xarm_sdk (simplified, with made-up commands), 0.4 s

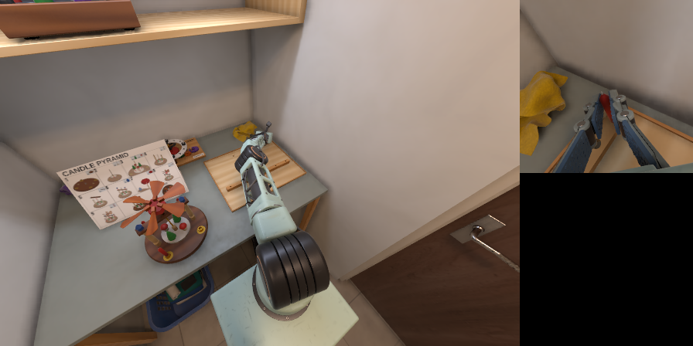R 795 -477 80, 62 -60 -50, -70 -71 -1, 12. Base. Camera -14 93 789, 57 -35 -74, -53 -85 0
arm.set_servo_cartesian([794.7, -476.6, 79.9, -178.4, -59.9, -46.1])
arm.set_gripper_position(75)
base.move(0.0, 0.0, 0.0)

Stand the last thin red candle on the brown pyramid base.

arm.set_servo_cartesian([792.8, -475.6, 108.3, -178.6, -60.0, -44.9])
arm.set_gripper_position(55)
